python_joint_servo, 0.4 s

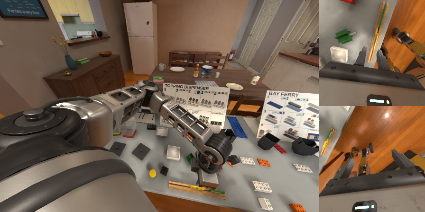R joints 105 79 -100 143 -85 90 -116, 270 -260 260, 0 0 -100, 0 -100 0, 110. L joints 74 28 -101 117 -111 80 38, 321 62 105, 1 0 -100, -81 -58 -1, 30. Torso joints 475. Base. Head 45 38. Camera 101 61 581, 56 56 -61, 71 -71 0
right.servo_j([1.825, 1.373, -1.743, 2.495, -1.481, 1.578, -2.023])
right.gripper.move(0.110)
left.servo_j([1.295, 0.491, -1.769, 2.035, -1.946, 1.397, 0.657])
left.gripper.move(0.030)
torso.move(0.475)
base.move(0.000, 0.000, 0.000)
head.move(0.786, 0.662)

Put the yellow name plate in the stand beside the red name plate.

right.servo_j([1.824, 1.374, -1.744, 2.495, -1.481, 1.577, -2.025])
left.servo_j([1.244, 0.437, -1.796, 1.983, -2.001, 1.368, 0.678])
